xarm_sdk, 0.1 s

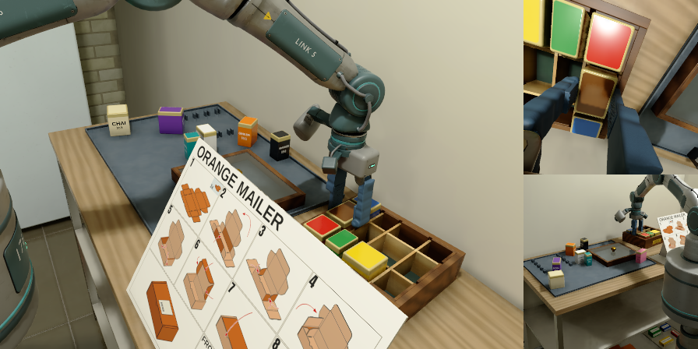R 739 -106 79, 0 0 -100, -26 96 0, 49. Base. Camera 295 -666 565, 38 77 -51, 91 -42 4
arm.set_servo_cartesian([739.3, -106.2, 79.0, -179.9, 0.2, -164.7])
arm.set_gripper_position(461)
base.move(0.0, 0.0, 0.0)

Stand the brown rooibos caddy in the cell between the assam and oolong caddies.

arm.set_servo_cartesian([738.5, -105.7, 77.6, -180.0, 0.2, -164.7])
arm.set_gripper_position(602)
